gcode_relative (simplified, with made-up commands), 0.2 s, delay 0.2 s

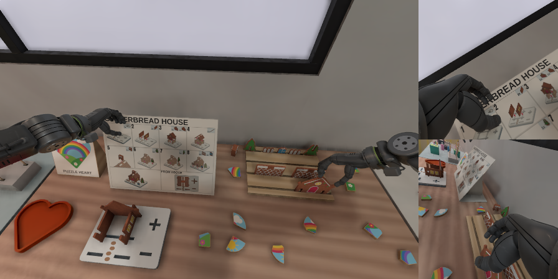R 473 -352 195, -29 19 -94, 67 74 -6, 36, tips 12 15 104, 17 64 106, 3 64 106, -11 64 102, -23 65 92. L 542 340 301, 38 -25 -89, -92 3 -40, 29, tips 13 -18 104, 18 -60 105, 4 -60 105, -11 -60 102, -23 -62 92. Base. Camera 133 7 700, 69 6 -72, 9 -100 0

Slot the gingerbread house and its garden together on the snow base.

T1 G91 G1 X8.6 Y-10.8 Z-5.2 A2.8 B1.2 C-6.5 S36.1
T2 G91 G1 X0.0 Y-0.3 Z0.1 A0.0 B0.0 C0.0 S29.1
